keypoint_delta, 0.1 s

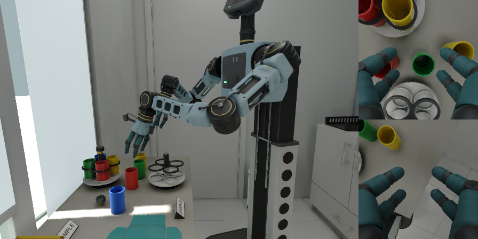R -121 217 1046, -34 93 -16, -43 1 90, 35, tips 19 -26 131, 19 26 131, -19 26 131, -19 -26 131. L -189 281 838, -36 93 9, 23 0 97, 56, tips 19 36 131, 19 -36 131, -19 -36 131, -19 36 131. Base. Camera 411, 0 19 98, 100 2 0

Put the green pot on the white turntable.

R497501516498500499498500508t500500500i500501500m500500500r500500500 L498510510501500507498500498t500500500i500499500m500500500r500500500
